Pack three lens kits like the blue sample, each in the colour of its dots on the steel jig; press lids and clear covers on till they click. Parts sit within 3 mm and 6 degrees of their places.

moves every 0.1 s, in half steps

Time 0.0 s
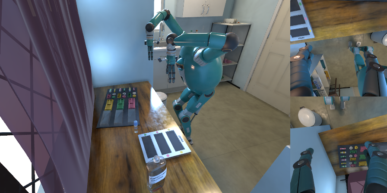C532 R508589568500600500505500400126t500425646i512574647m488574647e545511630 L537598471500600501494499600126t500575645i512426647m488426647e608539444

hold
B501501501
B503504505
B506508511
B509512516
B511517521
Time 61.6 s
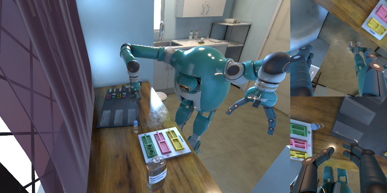C532 R479627447501600500455500589021t500480645i512519647m488518646e463563517 L601598358499600501432499573126t500575645i512426647m488426647e672539382

R461494620503558500500
R462496621503556500500
R462496621501556499500
R461500620500556500500
R461502620501556501500
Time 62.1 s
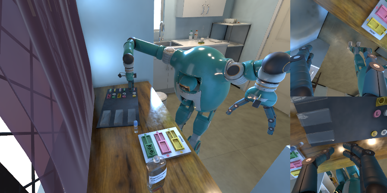C532 R468626481500600500508500600021t500480645i512519647m488518646e471558552 L601598358499600501432499573126t500575645i512426647m488426647e672539382

R462504621503558500500
R461508620501558499500
R462512618500556500500
R462514618501556501500e571480568
R462518618503556500500
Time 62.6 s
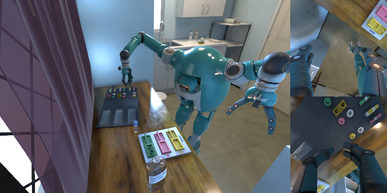C532 R458629514500600500559500581021t500480645i512519647m488518646e491551576 L601598358500600501432499573126t500575645i512426647m488426647e672539382

R462522618500556500500
R462528618500556500500
R462532616501556501500
R463542611503556500500e525496514
R467554607503556500500e509504508
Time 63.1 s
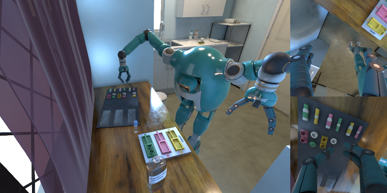C532 R448639546501600500592499539021t500480645i512519647m488518646e503548584 L601598358500600501432499573126t500575645i512426647m488426647e672539382

R473566588501554501500
R480574565501548501500
R487564536501532501500
R495542512500516500500
R500524503500506500500
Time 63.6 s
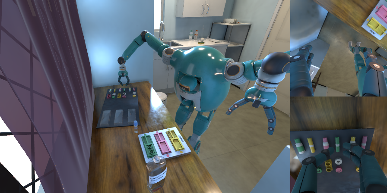C532 R444654558501600500600499509021t500480645i512519647m488518646e498550582 L601598358500600501432499573126t500575645i512426647m488426647e672539382

R500510500
hold
hold
R500502500
hold
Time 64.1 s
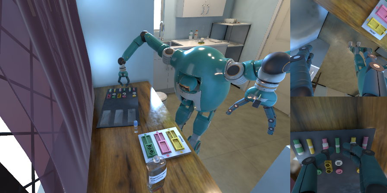C532 R444655558501600501600499508021t500480645i512519647m488518646e498550582 L601598358500600501432499573126t500575645i512426647m488426647e672539382

hold
R500506500
R499516501500502500500
R499526501
R499534501
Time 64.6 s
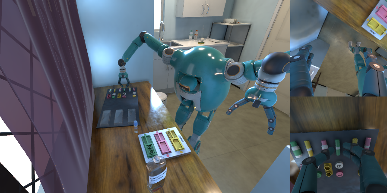C532 R444659559501600501600499508021t500480645i512519647m488518646e496551581 L601598358500600501432499573126t500575645i512426647m488426647e672539382

R500536500
R500532500
R500524500
R500514500t500502500i500498500m500499500
R500506500t500505500i500495500m500496500
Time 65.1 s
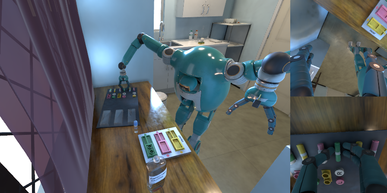C532 R444666559501600501600499508020t500481646i512518647m488518646e491553578 L601598358500600501432499573126t500575645i512426647m488426647e672539382

Ri500495500
Rt500505500i500494500m500496500
R500504500t500499500i500494500m500496501
Ri500493499m500496500
Ri500493499m500495500
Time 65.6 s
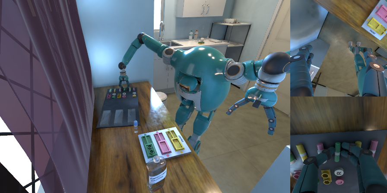C532 R444666559501600501600499507014t500482646i512516647m488512647e491553578 L601598358500600501432499573126t500575645i512426647m488426647e672539382

Ri500493499m500494500
Ri500493499m500495500
Ri500493499m500495500
Ri500492499m500500499
hold
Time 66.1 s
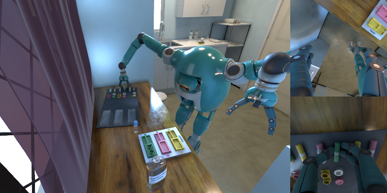C532 R444666559501600501600499507013t500481646i512514648m488508647e491553578 L601598357500600501432499573126t500575645i512426647m488426647e672539382

Ri500492499
Ri500491499
hold
Rt500503499i500495498
Rt500506498i500493497m500497499
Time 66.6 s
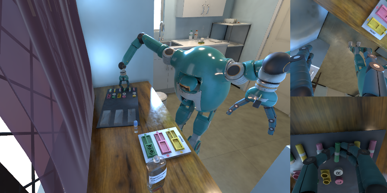C532 R444666559501600501600498507012t500482646i512513648m488509646e491553578 L601598357500600501432499573126t500575645i512426647m488426647e672539382

Rt500509497i500490496m500494498
R494504500i500488495m500493497
R496486499i500489496
R499460499t500508497i500491497m500493497
R505428486500484503500i500492497e541482526
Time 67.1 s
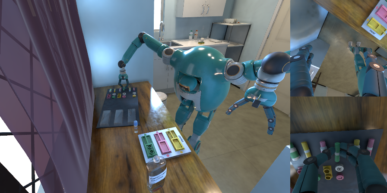C532 R444660558501600501600499509009t500484645i512511647m488509646e494552579 L601598358500600501432499573126t500575645i512426647m488426647e672539382

R512408465501460501500e547482528
R520410438503446500500
R527424412503440500500
R532442395501438499500
R536454387500438500500
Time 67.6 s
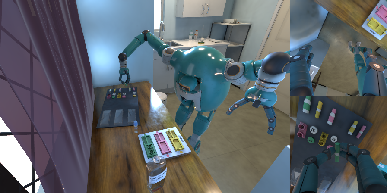C532 R450639537499600503581499558009t500484645i512511647m488508646e500549583 L601598358500600501432499573126t500575645i512426647m488426647e672539382

R537464383501436501500
R538470382501436501500
R537476380500438500500
R538480379500440500500
R538486379501438501500
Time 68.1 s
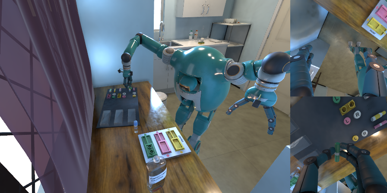C532 R460632503496600502534499594009t500484645i512511647m488508646e487553573 L601598358500600501432499573126t500575645i512426647m488426647e672539382

R537488380501438501500
R538492379500438500500e434520409
R538494379499438501500
R538496379499438501500
R538502379499438501500
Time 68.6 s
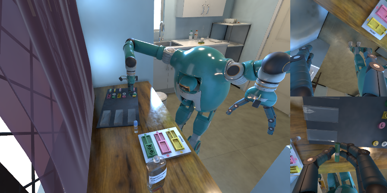C532 R471630470494600500475498597009t500484645i512511647m488508646e469559547 L601598358500600500432499573126t500575645i512426647m488426647e672539382

R538506379499438501500
R538506379499440501500i500493498m500492497e477516384
R538510382497438500500e490514382
R538514382496438502500
R537518380496438502500
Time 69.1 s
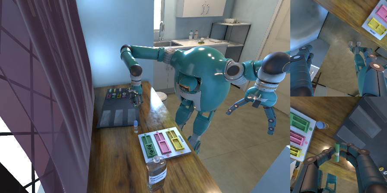C532 R481633436495600495425499566009t500484645i512511648m488508646e463565513 L601598358500600500432499573126t500575645i512426647m488426647e672539382

R537520380497438503500
R537528383499438501500
R536534385497438500500
R534544386496438499500
R533554390494438500500e548536406
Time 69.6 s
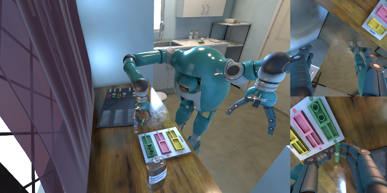C532 R491641407499600493402500519009t500484645i512511648m488508646e471574483 L601598358500600500432499573126t500575645i512426647m488426647e672539382

R526566411496442502500
R519574434496448502500
R510566461497464500500
R502546486497480500500
R497524497497490500500
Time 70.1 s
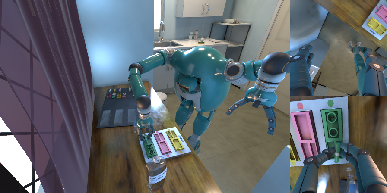C532 R496658391502600491403500477009t500484645i512511648m488508646e481584469 L601598358500600501432499573126t500575645i512426647m488426647e672539382

R497512500
hold
R499502501
hold
hold
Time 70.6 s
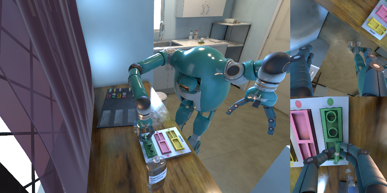C532 R495659391503600490403500477009t500484645i512511648m488508646e481585469 L601598358500600501432499573126t500575645i512426647m488426647e672539382

R497504500500490500500
R494506500499482501500
R496508499499486501500
R497510500
R500508503
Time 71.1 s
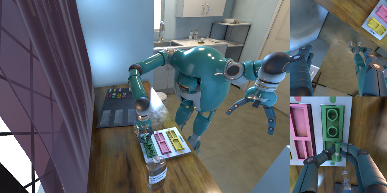C532 R495661391503599490405499468009t500484645i512511648m488508646e481586469 L601598358500600501432499573126t500575645i512426647m488426647e672539382

R500504506501500499500
R499502501510500501500
R500504497517500505500
R501504496514500505500
R501502499509500502500
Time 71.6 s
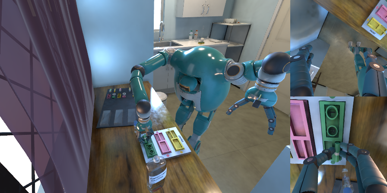C532 R495661391501600500405501468009t500483645i512511648m488508646e485586464 L601598357500600501432499573126t500575645i512426647m488426647e672539382

R500502500
hold
hold
Rt500504499i500497499m500497499
R500502500t500499500i500499500m500499500
Rt500498500i500502500m500502500
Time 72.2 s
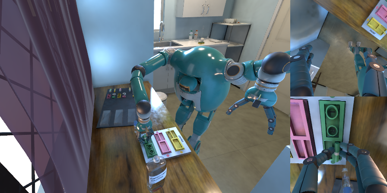C532 R495661391501600501405501468011t500481646i512511648m488508646e486586464 L601598358500600501432499573126t500575645i512426647m488426647e672539382

Rt500498500i500503500m500503500
Rt500498500i500504500m500504500
hold
Rt500500499i500503500m500504501
Rt500502500i500501500m500504501
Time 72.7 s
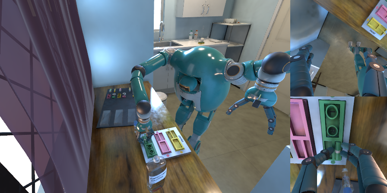C532 R495662391501600501405501468017t500480646i512515648m488512646e486586464 L601598358500600501432499573126t500575645i512426647m488426647e672539382

R500486500500504500500t500502500m500501500
R499460501500510500500
R491432516500524500500t500496499i500508499m500508500
R478414542500544500500i500507499
R462412570500558500500t500497500
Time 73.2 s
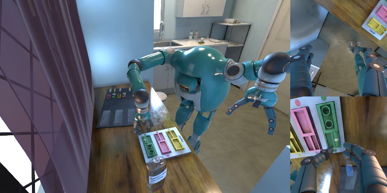C532 R491646398500600500400500492025t500478645i512521647m488519646e481579469 L601598357500600501432499573126t500575645i512426647m488426647e672539382

R453426589500562500500m500504501
R445442601500562500500
R443454607501564499500m500501500
R442462611501564499500
R440468613501564499500
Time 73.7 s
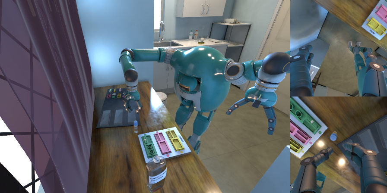C532 R476631426499600499413500550027t500477646i512522647m488521646e466568497 L601598358499600501432499573126t500575645i512426647m488426647e672539382

R440476613501564499500e481470614
R440480613501562499500
R440482613501562499500
R439488614503564500500
R439490614503564500500
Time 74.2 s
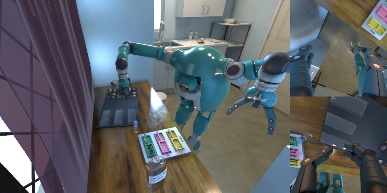C532 R459626458499600500458500591027t500477646i512522647m488521646e464561529 L601598358500600501432499573126t500575645i512426647m488426647e672538382

R439494614501562499500
R439496614501562499500
R439498614500562500500
R439502614500562500500
R439504614501562499500
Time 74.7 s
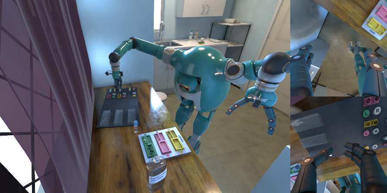C532 R443626490500600500517500599027t500477646i512522647m488521646e473558555 L601598358499600501432499573126t500575645i512426647m488426647e672538382

R437508613503564500500
R439512611501564501500
R440516613500562500500
R439520614500562500500
R440526613501562501500
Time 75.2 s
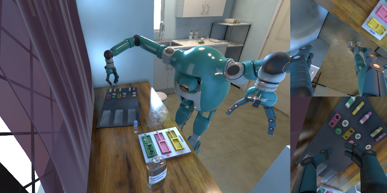C532 R426630521501600500570500572027t500477646i512522647m488521646e481555568 L601598358500600501432499573126t500575645i512426647m488426647e672538382

R440532610501562501500
R443540607500562500500
R445552604500564500500
R453566589501560501500
R464576567501554501500
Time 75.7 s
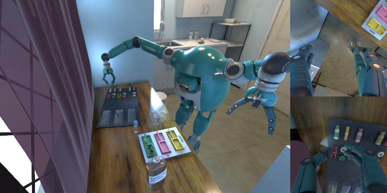C532 R412645548501600500598499521027t500477646i512522647m488521646e480559568 L601598358500600501432499573126t500575645i512426647m488426647e672538382

R477570541501540501500e479528479
R490550518501522501500e483518483
R496526502e491508489
R500512500500502500500
R501506499
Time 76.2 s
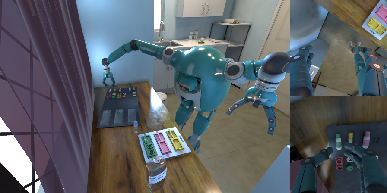C532 R410655552501600500600499505027t500477646i512522647m488521646e476564564 L601598358500600501432499573126t500575645i512426647m488426647e672538382

hold
hold
hold
R500510500
R500520500
R500528500500498500500
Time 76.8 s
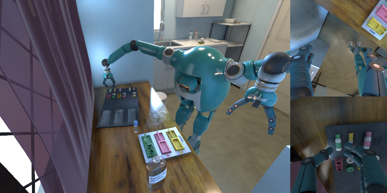C532 R410657552501600500600499505027t500477646i512522647m488521646e475565563 L601598358500600501432499573126t500575645i512426647m488426647e672538382

R500532500
R500534500
R500532500
R500524500
R500512500t500504500i500496500m500496500
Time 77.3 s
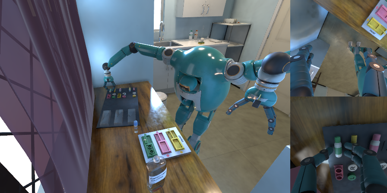C532 R410665552501600500600499506027t500477646i512522647m488521646e474569561 L601598358500600501432499573126t500575645i512426647m488426647e672538382

R500504500t500505500i500495500
Rt500505500i500495500m500496500
Rt500505500i500495500m500495500
Rt500505500i500495500
Rt500500499i500495500m500495500
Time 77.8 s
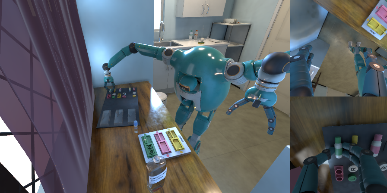C532 R410666552501600500600499506016t500483646i512516647m488516647e473569561 L601598358500600501432499573126t500575645i512426647m488426647e672538382

Rt500503498i500498499m500499499
Rt500507497i500496498m500496498
Rt500512496i500494497m500495497
Ri500493497m500493497
R500496500m500493498
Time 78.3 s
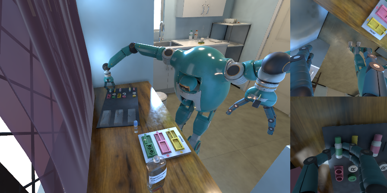C532 R410666552501600500600499506014t500484645i512515647m488516646e473569561 L601598358500600501432499573126t500575645i512426647m488426647e672538382

R500476500t500509497
R503454497
R520442486499498501500
R541440472
R567446455499498501500
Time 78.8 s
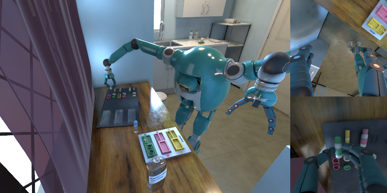C532 R414654549500600500600500507014t500484645i512515646m488516646e479561567 L601598358500600501432499573126t500575645i512426647m488426647e672538382

R587456438499498501500
R595466429497496500500
R596474428497496500500
R595480423497498500500
R594484421497498500500e516494512
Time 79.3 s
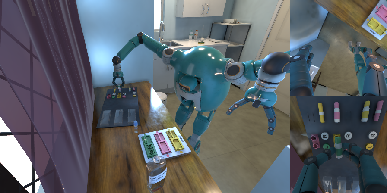C532 R439645530497600499599503510014t500484645i512515646m488515646e490552576 L601598358500600501432499573126t500575645i512426647m488426647e672539382

R593488416497496500500e504502504
R588488412
R585490410497498500500
R581494409497496500500
R576494405
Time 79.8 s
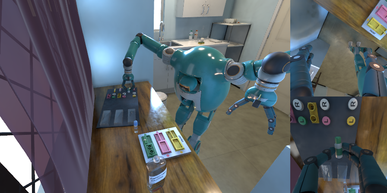C532 R462642506495600497599505513014t500484645i512515646m488515646e486553573 L601598358500600501432499573126t500575645i512426647m488426647e672539382

R575494401497498500500
R569498398497496500500
R563500396497496500500e436530409
R559500392497498500500e440528390
R556500389497498500500e447532379
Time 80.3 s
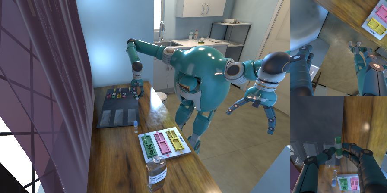C532 R481641477494600495599507515014t500484645i512515646m488515646e470561550 L601598358500600500432499573126t500575645i512426647m488426647e672538382

R551504388497496500500e458534372
R545504385496496502500e471528373
R540506383e485526369
R537508383497498500500e498526373
R533512382497496500500e510524378
